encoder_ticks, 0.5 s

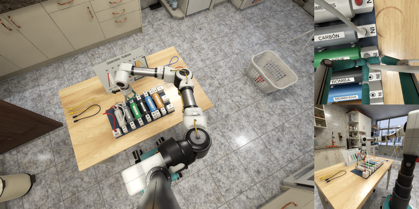R joints 74 27 -81 86 -106 90 -84, 529 -33 107, 0 0 -100, 79 -62 0, 0, tips 0 -5 197, 6 2 197, -5 0 197. Torso joints 382. Base. Camera 43 -30 1122, 32 -16 -93, -44 -90 0
2885,2361,1130,3032,845,3070,1090,0,0,-5,197,6,2,197,-5,0,197,382,0,0,2048

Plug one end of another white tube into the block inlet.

2889,2361,1131,3034,849,3076,1092,104,0,48,166,-54,-31,150,56,-32,148,382,0,0,2048
